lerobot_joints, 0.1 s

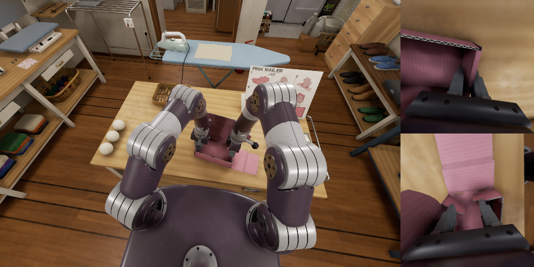R joints -12 40 29 98 -3 12 -66, 419 -115 75, 3 0 -100, -98 17 -3, 54. L joints -19 51 28 82 -15 21 21, 448 75 35, 2 9 -100, 21 97 9, 21. Torso joints 823. Base. Camera 9 9 845, 54 7 -84, 13 -99 0
{"right_j1.pos": -11.9, "right_j2.pos": 39.9, "right_j3.pos": 28.8, "right_j4.pos": 97.8, "right_j5.pos": -2.6, "right_j6.pos": 11.8, "right_j7.pos": -65.6, "right_grip.pos": 58, "left_j1.pos": -19.2, "left_j2.pos": 50.9, "left_j3.pos": 28.4, "left_j4.pos": 81.6, "left_j5.pos": -14.8, "left_j6.pos": 20.6, "left_j7.pos": 21.0, "left_grip.pos": 22, "t1.pos": 822.8, "forward.pos": 0.0, "left.pos": 0.0, "turn_left.pos": 0.0}

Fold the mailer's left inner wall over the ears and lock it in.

{"right_j1.pos": -11.8, "right_j2.pos": 41.6, "right_j3.pos": 29.0, "right_j4.pos": 96.8, "right_j5.pos": -2.0, "right_j6.pos": 11.7, "right_j7.pos": -66.2, "right_grip.pos": 58, "left_j1.pos": -19.5, "left_j2.pos": 51.7, "left_j3.pos": 28.8, "left_j4.pos": 80.2, "left_j5.pos": -18.6, "left_j6.pos": 21.5, "left_j7.pos": 25.3, "left_grip.pos": 12, "t1.pos": 821.7, "forward.pos": 0.0, "left.pos": -0.1, "turn_left.pos": 0.0}
